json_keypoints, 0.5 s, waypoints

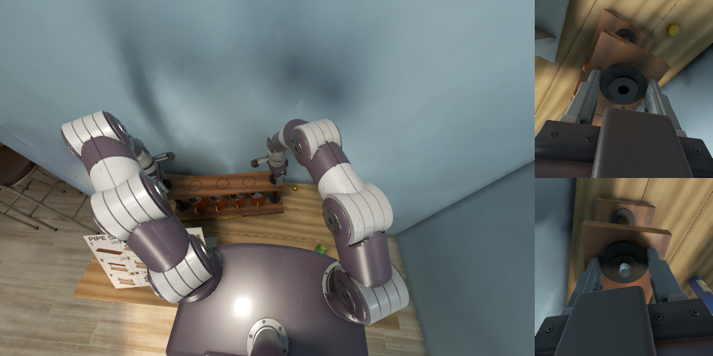R 487 15 239, 0 -1 -100, -88 -48 0, 57. L 394 485 262, 1 0 -100, 88 47 1, 57. Base. Camera 13 9 970, 54 5 -84, 9 -100 0
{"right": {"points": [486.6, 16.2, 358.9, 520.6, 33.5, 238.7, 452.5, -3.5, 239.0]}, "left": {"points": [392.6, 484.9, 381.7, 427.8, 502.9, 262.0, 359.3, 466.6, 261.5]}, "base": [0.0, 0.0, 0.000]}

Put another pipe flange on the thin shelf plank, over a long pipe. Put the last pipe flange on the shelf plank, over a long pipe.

{"right": {"points": [486.9, 16.6, 358.3, 515.1, 30.9, 238.2, 458.5, 0.1, 238.5]}, "left": {"points": [393.1, 486.1, 375.9, 422.5, 500.1, 255.9, 365.2, 469.6, 255.8]}}
